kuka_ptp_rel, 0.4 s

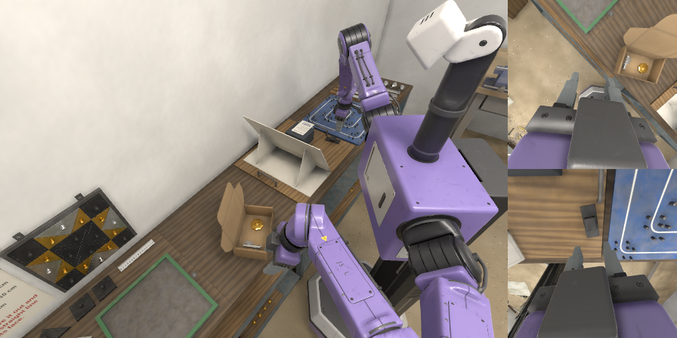R joints 158 43 -79 112 42 -31 -79, 95 -631 117, 0 0 -100, -45 -90 0, 40. L joints 138 63 56 139 -69 -87 98, 424 193 312, 43 -1 -90, -2 -100 0, 50. Torso joints 820. Base. Camera 386 493 976, 12 -69 -72, -99 -8 -9

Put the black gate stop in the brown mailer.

R: PTP_REL {A1 -5.00, A2 8.83, A3 7.38, A4 -6.52, A5 -1.28, A6 4.86, A7 2.71}
L: PTP_REL {A1 -0.03, A2 -0.14, A3 0.03, A4 -0.06, A5 0.02, A6 0.03, A7 0.04}
